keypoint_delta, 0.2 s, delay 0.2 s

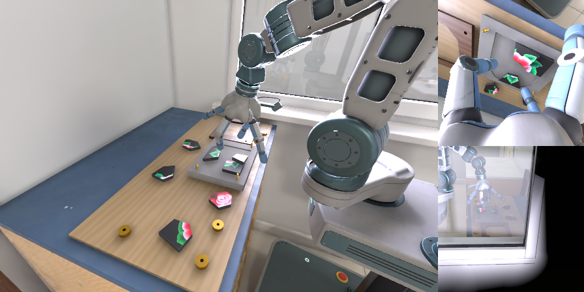R 50 295 538, -16 97 16, -68 1 -73, 75, tips 0 -47 158, 120 0 141, 0 47 157, -122 0 140. Base. Camera 393, 2 51 86, 100 -4 0

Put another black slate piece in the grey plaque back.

R469485514481505496424440603t500500500i503500497m500500500r498500498
